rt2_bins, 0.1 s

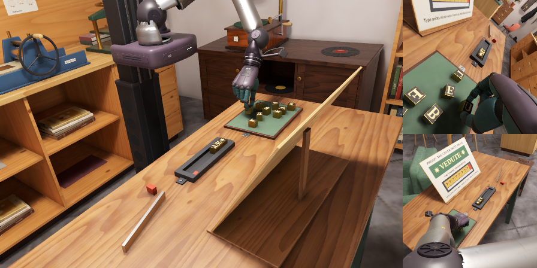R 491 -2 50, 0 0 -100, 9 -100 0, 9, tips 15 30 124, 15 65 125, 6 44 66, -10 40 59, -21 40 54. Base. Camera 1025 -912 528, -57 67 -48, 79 61 -9

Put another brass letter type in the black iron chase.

0 130 112 131 128 128 150 255 128 128 128 128 128 128 128 128 128 128 128 128 128 128 128 128 128 128
